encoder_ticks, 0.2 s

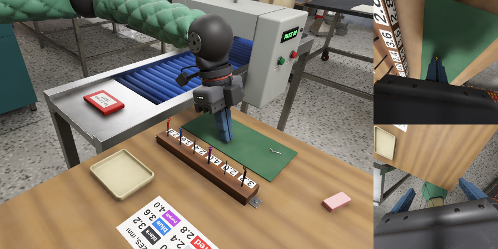R joints 111 49 -88 120 -69 98 -107, 620 -167 215, 0 0 -100, 0 -100 0, 110. L joints 92 36 -91 82 89 -70 6, 966 155 18, 26 -22 -94, 64 77 -1, 2. Torso joints 502. Camera 899 -299 365, -4 81 -58, 100 8 4
3313,2604,1048,3409,1260,3168,826,110,3093,2463,1016,2985,3061,1250,2122,2,502

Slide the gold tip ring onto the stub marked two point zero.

3313,2604,1048,3409,1260,3168,826,110,3102,2463,1024,2984,3067,1236,2121,0,502
